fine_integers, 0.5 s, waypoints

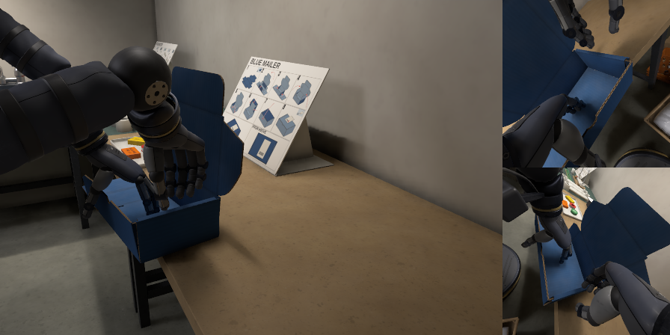R 392 -327 914, 0 0 -100, 58 82 0, 28, tips 15 25 124, 21 69 125, 5 68 125, -13 69 122, -27 71 109. L 332 -180 827, -16 4 -99, -96 23 16, 96, tips 15 12 123, 21 -105 124, 4 -107 125, -13 -107 122, -28 -104 102. Base. Camera 248 -892 1170, 43 84 -34, 89 -45 1
39151,-32675,91370,9525,29925,-31,2831,1527,2527,12398,2074,6902,12505,451,6813,12509,-1262,6921,12170,-2718,7097,10933,33237,-17995,82657,18850,-23810,-1994,9600,1492,1204,12275,2076,-10546,12408,394,-10663,12498,-1256,-10699,12193,-2838,-10416,10204,0,0,0

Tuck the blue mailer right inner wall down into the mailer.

39309,-32859,90874,3866,31216,-4,2841,1534,2527,12370,2077,6908,12506,455,6787,12498,-1259,6927,12166,-2709,7104,10934,33310,-17886,81417,18511,-23613,-2590,9549,1479,1156,12358,2057,-10558,12369,694,-11829,12367,-1247,-10633,12201,-2848,-10417,10203,-2,-1,-1
